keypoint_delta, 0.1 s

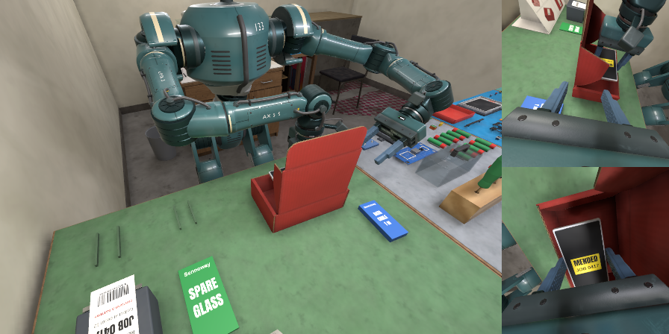R 140 423 484, 0 100 1, 38 0 -92, 72. L 307 355 483, -75 58 -32, -39 0 92, 62. Base. Camera 1330, -1 64 77, 100 1 0

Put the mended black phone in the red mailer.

R502519495502500493497500505 L500500500 B500500500
